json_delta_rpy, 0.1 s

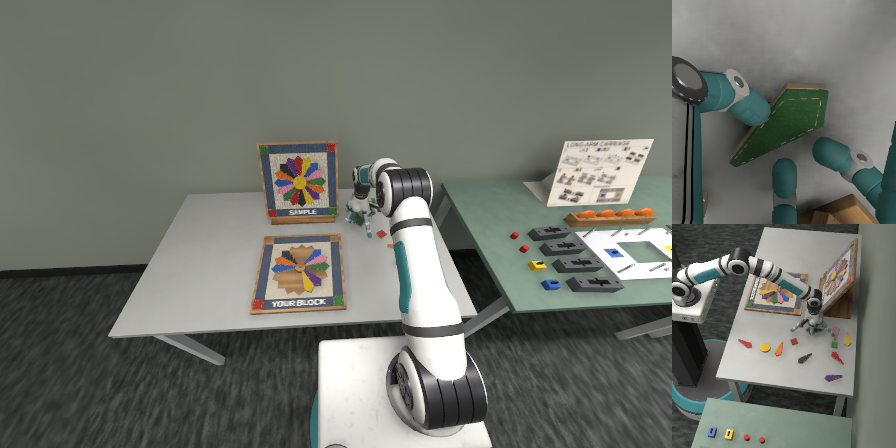R 726 38 16, 0 0 -100, 1 100 0, 40, tips 0 -28 133, 111 -36 131, 17 22 133, -16 23 133, -113 -37 129. Base. Camera 22 183 797, 66 -4 -75, -5 -100 0

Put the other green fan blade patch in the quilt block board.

{"arm": {"position": {"x": 0.4, "y": 0.3, "z": -2.1}, "grip": 0.19}}
